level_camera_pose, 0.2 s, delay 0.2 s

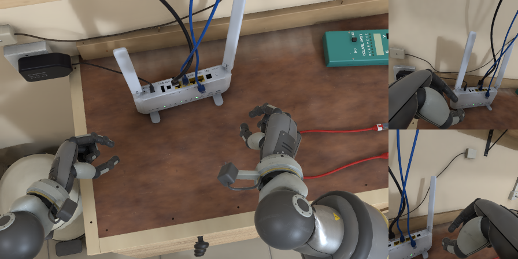R 87 699 228, -39 79 47, 56 -21 80, 4, tips 13 27 103, 14 50 104, 5 36 62, -8 33 55, -18 33 49. L -139 748 190, 75 59 29, 33 4 -94, 6, tips 13 -25 104, 13 -52 104, 6 -36 62, -8 -33 55, -18 -32 50. Camera 916, 0 96 29, 100 0 0
R522675307461579547556479580004t500500500i500500500m500500500r500500500l500500500 L465687297575559529533504406006t500500500i500500500m500500500r500500500l500500500

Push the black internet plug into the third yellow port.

R512679310460566563574483565011t500496501i499506501m500501501r500500499l500500501 L469693300587533537539502408011t500503501i499496501m500500501r500499500l500500501
